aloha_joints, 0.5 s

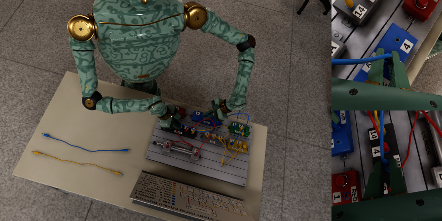R joints 47 9 -74 95 54 -72 36, 417 127 903, 28 56 -78, 88 -47 -2, 10. L joints 36 64 -54 96 123 -75 -61, 388 288 879, -5 -58 -81, -99 10 -1, 10. Torso joints 389. Base. Camera 831 -144 2083, -39 17 -90, 23 97 9
[0.620, 1.116, -0.943, 1.671, 2.147, -1.310, -1.071, 0.09, 0.826, 0.156, -1.288, 1.663, 0.946, -1.248, 0.627, 0.09, 0.389, 0.000, 0.000, 0.000]

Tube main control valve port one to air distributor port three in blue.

[0.619, 1.113, -0.942, 1.665, 2.145, -1.308, -1.076, 0.01, 0.810, 0.148, -1.290, 1.631, 0.913, -1.190, 0.595, 0.00, 0.389, 0.000, 0.000, 0.000]
